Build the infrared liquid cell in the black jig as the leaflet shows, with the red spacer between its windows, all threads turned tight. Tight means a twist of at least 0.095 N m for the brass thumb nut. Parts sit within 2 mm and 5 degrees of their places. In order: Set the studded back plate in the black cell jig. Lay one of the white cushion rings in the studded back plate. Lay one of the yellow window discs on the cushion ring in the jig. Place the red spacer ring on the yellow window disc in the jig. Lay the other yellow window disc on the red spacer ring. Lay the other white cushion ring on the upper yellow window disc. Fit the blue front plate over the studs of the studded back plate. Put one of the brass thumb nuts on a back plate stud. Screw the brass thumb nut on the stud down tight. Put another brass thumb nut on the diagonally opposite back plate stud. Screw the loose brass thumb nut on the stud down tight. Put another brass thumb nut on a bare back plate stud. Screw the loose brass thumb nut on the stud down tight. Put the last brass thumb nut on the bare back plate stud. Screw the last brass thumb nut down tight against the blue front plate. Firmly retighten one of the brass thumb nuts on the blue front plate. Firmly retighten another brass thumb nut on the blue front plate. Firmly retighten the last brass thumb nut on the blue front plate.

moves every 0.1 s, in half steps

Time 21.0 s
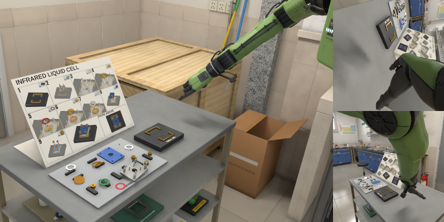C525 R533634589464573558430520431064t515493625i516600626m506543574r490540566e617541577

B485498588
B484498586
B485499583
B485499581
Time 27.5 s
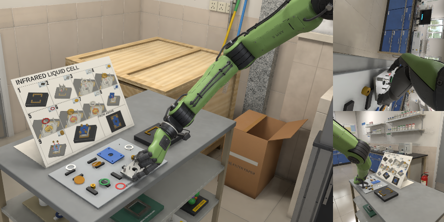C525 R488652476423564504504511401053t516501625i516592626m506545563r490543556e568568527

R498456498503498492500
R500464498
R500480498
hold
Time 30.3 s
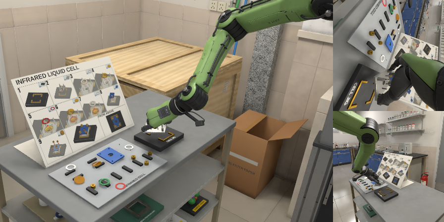C525 R501638523485564575408520465053t516501625i516592626m506546562r490543556e561548537

R509494532502534514500
R509492530502532514500
R509492530501532516500
R509492530501532516500
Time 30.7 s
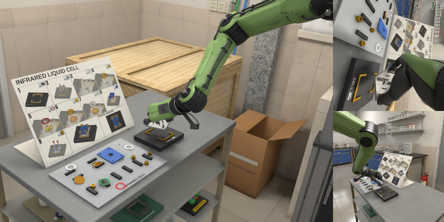C525 R504637530497563578401509489053t516501625i516592626m506546562r490543556e563551536

R509494530501532516500
R509494530504528515500
R509494522502520511500
hold
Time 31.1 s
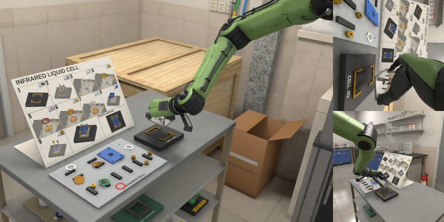C525 R506637536506562578400499509053t516501625i516592626m506546562r490543556e565554535

hold
hold
hold
R500500500
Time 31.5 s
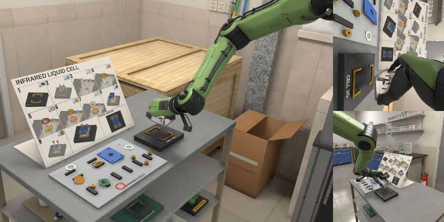C525 R506636536506562578400498509053t516501625i516592626m506546562r490543556e565554535

R502508500500502500500e500512500
R502524498e500528498
R500540498e500540498
R500548498e500546500
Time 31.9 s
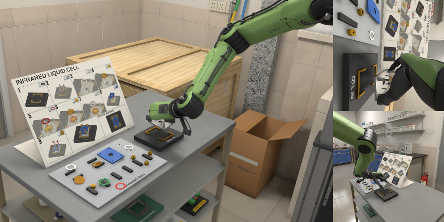C525 R506641536507562578401498510053t516501625i516592626m506546562r490543556e565559535

R500542498e498544502
R500528498e498530502
Re497512504
hold
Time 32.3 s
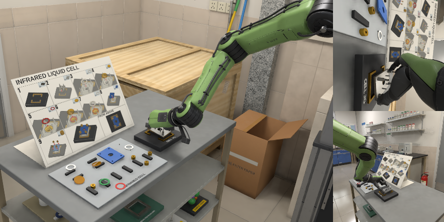C525 R506648536507562578401498510053t516501625i516592626m506546562r490543556e565566535

hold
hold
hold
R498506500500500498500
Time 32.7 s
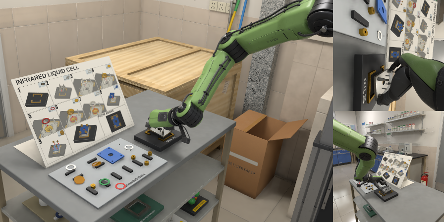C525 R506647536507562578401498510053t516501625i516592626m506546562r490543556e565566535

R498512502498500498500
R498512502498500498500
R500508500
R501504492
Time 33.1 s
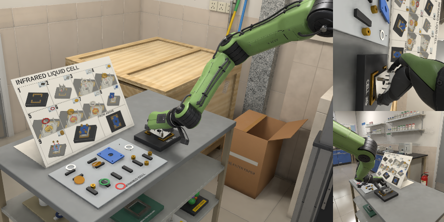C525 R505650537508563577401500510053t516501625i516592626m506546562r490543556e565568534

R502500486498500500500
hold
R501500496
R500504500
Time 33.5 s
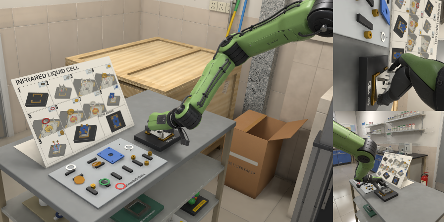C525 R506650535508563577401501510053t516501625i516592626m506546562r490543556e565568534

R500508502498500498500
R499508504
R501504504500500500500
hold
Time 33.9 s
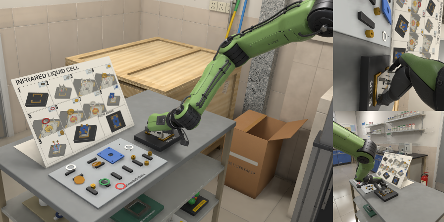C525 R505651536509564576401502510053t516501625i516592626m506546562r490543556e566569534

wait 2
Rt499512501i500491501
Rt499506501i500497501m500499502
R500502500t499497500i500503500m500499505r500498503
Rt500492499i500508499m500500507r500499505
Rt500490498i500512498m500499508r500497507
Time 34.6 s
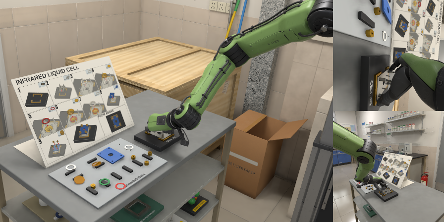C525 R506652536509564576401502510057t515498625i515595626m506545567r490542558e566569534

Rt500490498m500499507r500498507
Rr500499505
Rr500500503
Ri500501500
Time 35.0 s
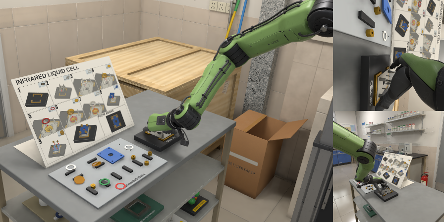C525 R506652536509564576401502510072t515488623i515605624m506543574r490540566e566569534

hold
R500494500
R500482500e500482502
R500466500e500466500
R500456500e500458500
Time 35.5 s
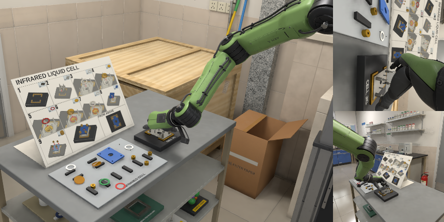C525 R505648536509564577401501510072t515488623i515605624m506544574r490540566e566566534

R502460500e500462500
R500476500e500476500
R500492500
hold
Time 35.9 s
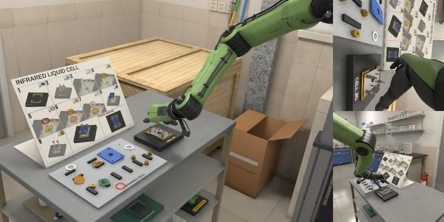C525 R505643536509564577401501510072t515488623i515605624m506544574r490540566e566560534

hold
hold
hold
R494496511491490505500t500508501i499492501
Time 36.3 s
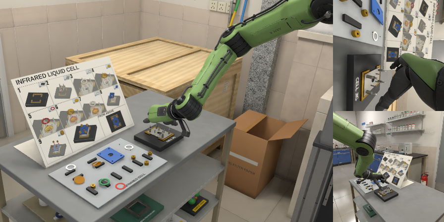C525 R505643536508564576400501510071t515488623i515604624m506544574r490540566e566560534

R486494520482480509500t500512501i499488501
R485494520476478508500t500513501i500488501
R482498511471480503500t500511497
R479500503470480499500t500511491i500492490
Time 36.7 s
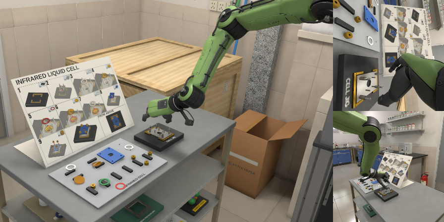C525 R501642539493577563400496494048t515504623i515590626m506544574r490540566e562547539

R476500496470484495500t501513483i500490486
R475502492469486493500t501510485i501489483
R471500489467488490500t501510490i502491489
R468496483468490486500t499502499i500500501
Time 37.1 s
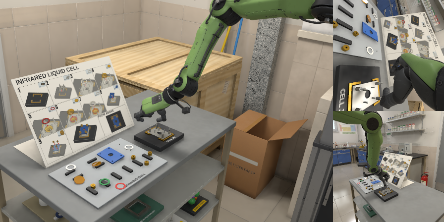C525 R495643536493590544401500484027t517518607i516576608m506544574r490540566e554535537

R466494476470492487500t500505499i500498500m500500498r500500498
R459488465470492487500t500501499i500498498m500500501r500500501
R455480454468492486500t500504498i501493495m500500499r500500499
R455474452468494484500t500505499i501492497m500500497r500500497
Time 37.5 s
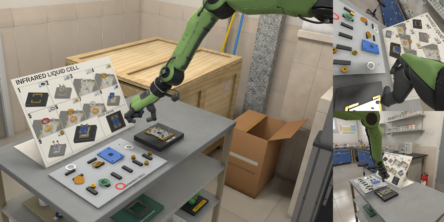C525 R487640527501598522403506478022t516521606i517572607m506544573r490540565e547529532

R459470455470494483500t500499500i500499500m500500501r500500501
R462464459471492481500t500501500i500498500m500500501r500500501
R470458464473492481500t500498500i499503501m500500503r500500503
R476454472475492480500m500500501r500500501
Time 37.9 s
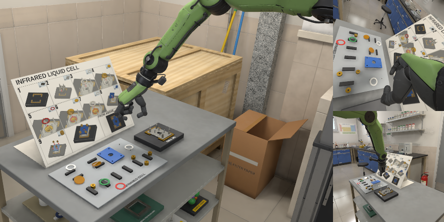C525 R480632519514599502405514471021t516521606i517571607m506543574r490540566e542526526

R486452477477492478500
R493458483481494479500i500501500
R500466490487494484500
R501482494491496490500
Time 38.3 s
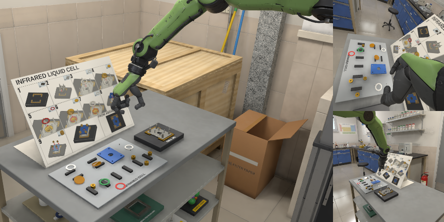C525 R479624515527596492409522464022t516521606i517573607m506543574r490540566e540524523

hold
hold
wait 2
R502508500e502508502
R502522500e502522502
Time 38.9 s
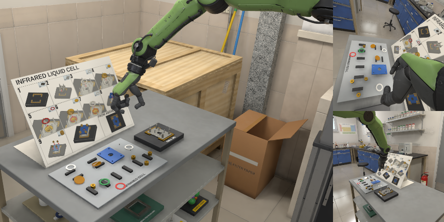C525 R479624515528596491409523464022t516521606i517573607m506543574r490540566e540525523

R500538500e500536500
R498550500e502546502
R498558500e504548503
R498554500e502548502
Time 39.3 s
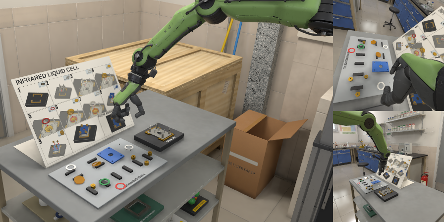C525 R479634515527596491409522464022t516521606i517573607m506543574r490540566e540534523

R498552500e502546502
R498548500e500546500
R498548502e500546500
R496542501e498544500
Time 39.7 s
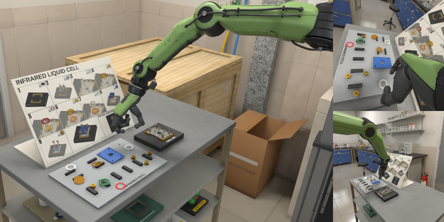C525 R480644515527596491409522465022t516521606i517573607m506543574r490540566e540544524

R496530499e498538498
hold
hold
hold
